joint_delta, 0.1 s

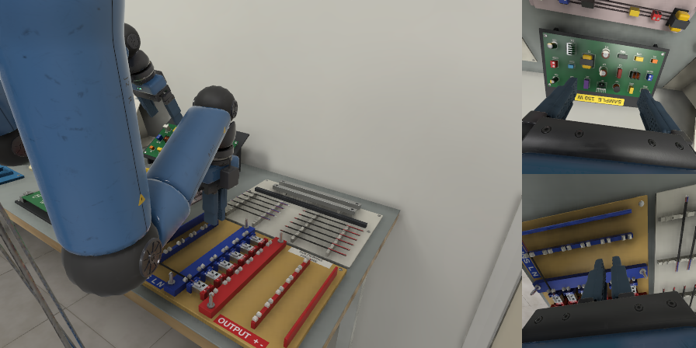R joints -21 -2 116 0 -114 109, 387 -96 865, -1 0 -100, 100 4 -1, 13. L joints 3 9 121 0 -100 -3, 551 239 985, 50 3 -87, -1 100 3, 94. Torso joints 692. Base. Camera -61 -505 1223, 76 51 -40, 58 -82 5

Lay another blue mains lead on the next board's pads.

R521577411498515478500 L500500499500500500500 B500500500
